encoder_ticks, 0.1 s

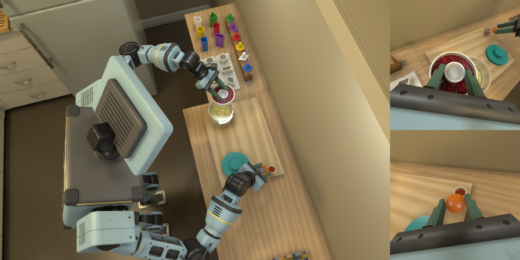R joints 76 21 -52 92 -147 62 23, 658 -49 81, 66 38 -65, 50 -87 0, 43. L joints 57 68 -25 116 -99 56 -5, 540 313 163, 59 -48 -65, -63 -78 0, 45. Torso joints 416. Base. Camera 418 -425 1456, -2 41 -91, 99 -14 -8
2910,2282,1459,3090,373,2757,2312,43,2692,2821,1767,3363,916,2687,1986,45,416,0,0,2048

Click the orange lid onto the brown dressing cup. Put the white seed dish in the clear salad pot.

2931,2257,1458,3024,386,2731,2285,33,2697,2802,1751,3410,860,2697,2052,39,416,0,0,2048
